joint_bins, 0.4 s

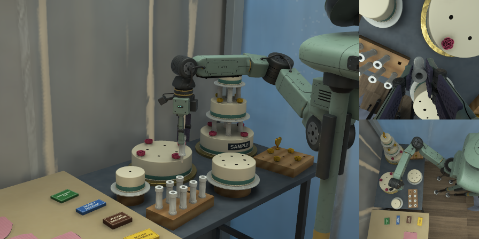R joints 20 110 -82 104 -69 92 41, 614 270 198, 0 0 -100, 70 -71 0, 23. Torso joints 612. Base. Camera -648 1083 727, 81 -51 -30, -53 -85 2

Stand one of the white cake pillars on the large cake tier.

124 126 122 71 122 142 76 48 128 128 128 128
